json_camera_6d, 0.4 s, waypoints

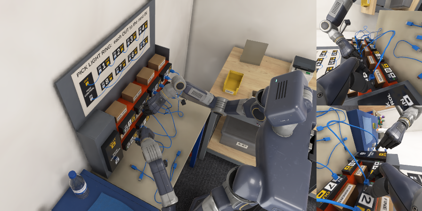R -67 27 1313, -66 24 71, -38 71 -59, 3, tips 17 35 124, 16 60 126, 7 45 63, -10 43 56, -23 42 51. L -95 168 1192, -64 21 74, -46 67 -59, 3, tips 15 -35 124, 16 -60 126, 6 -45 63, -10 -43 56, -22 -42 51. Base. Camera 1280, 1 -65 -76
{"right": {"position": [-0.067, 0.027, 1.313], "rotation": [0.647, 0.663, 0.377, -0.384, 0.711, -0.590], "gripper": 0.003, "thumb": [0.017, 0.035, 0.124], "index": [0.016, 0.060, 0.126], "middle": [0.007, 0.045, 0.063], "ring": [-0.010, 0.043, 0.056], "little": [-0.023, 0.042, 0.051]}, "left": {"position": [-0.095, 0.168, 1.192], "rotation": [0.619, 0.714, 0.328, -0.458, 0.667, -0.587], "gripper": 0.003, "thumb": [0.015, -0.035, 0.124], "index": [0.016, -0.060, 0.126], "middle": [0.006, -0.045, 0.063], "ring": [-0.010, -0.043, 0.056], "little": [-0.022, -0.042, 0.051]}, "base": [0.000, 0.000, 0.000]}

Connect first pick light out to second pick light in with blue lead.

{"right": {"position": [-0.079, 0.020, 1.317], "rotation": [0.683, 0.580, 0.444, -0.307, 0.780, -0.546], "gripper": 0.000, "thumb": [0.017, 0.055, 0.117], "index": [0.019, 0.037, 0.117], "middle": [0.007, 0.045, 0.063], "ring": [-0.010, 0.043, 0.056], "little": [-0.022, 0.042, 0.051]}, "left": {"position": [-0.094, 0.168, 1.192], "rotation": [0.619, 0.714, 0.328, -0.459, 0.668, -0.587], "gripper": 0.000, "thumb": [0.018, -0.050, 0.119], "index": [0.019, -0.043, 0.120], "middle": [0.006, -0.045, 0.063], "ring": [-0.010, -0.043, 0.056], "little": [-0.021, -0.041, 0.051]}, "base": [0.000, 0.000, 0.000]}
